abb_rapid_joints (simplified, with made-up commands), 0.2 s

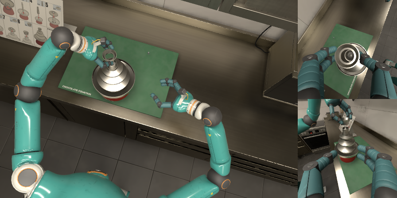R joints 81 66 -10 101 -67 68 -109, 546 -124 1175, 30 89 -35, 95 -32 0, 50, tips 0 -34 145, 12 33 147, -12 33 146. L joints 114 52 -28 75 -92 100 -108, 616 110 1186, 35 -51 -79, -90 -41 -14, 43, tips 0 30 145, 12 -33 146, -12 -28 147. Torso joints 392. Base. Camera 171 -125 2090, 33 3 -94, 30 -95 8
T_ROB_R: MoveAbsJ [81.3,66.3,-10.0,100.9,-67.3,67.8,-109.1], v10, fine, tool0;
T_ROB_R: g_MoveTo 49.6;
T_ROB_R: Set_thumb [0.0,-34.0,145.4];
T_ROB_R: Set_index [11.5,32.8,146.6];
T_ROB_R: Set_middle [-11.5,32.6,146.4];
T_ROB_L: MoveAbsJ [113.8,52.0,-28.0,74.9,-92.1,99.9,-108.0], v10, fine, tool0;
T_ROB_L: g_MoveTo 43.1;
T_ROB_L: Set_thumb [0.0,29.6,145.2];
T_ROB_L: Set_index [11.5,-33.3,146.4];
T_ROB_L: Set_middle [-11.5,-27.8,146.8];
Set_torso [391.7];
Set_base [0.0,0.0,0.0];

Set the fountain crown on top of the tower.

T_ROB_R: MoveAbsJ [81.4,66.4,-10.0,100.9,-67.3,67.9,-109.0], v10, fine, tool0;
T_ROB_R: Set_thumb [0.0,-33.8,145.3];
T_ROB_R: Set_index [11.5,33.3,146.5];
T_ROB_R: Set_middle [-11.5,32.7,146.4];
T_ROB_L: MoveAbsJ [112.5,51.6,-28.0,75.9,-91.3,98.9,-109.1], v80, fine, tool0;
T_ROB_L: g_MoveTo 28.3;
T_ROB_L: Set_thumb [0.0,20.8,143.3];
T_ROB_L: Set_index [11.5,-27.3,145.5];
T_ROB_L: Set_middle [-11.5,-19.2,144.9];
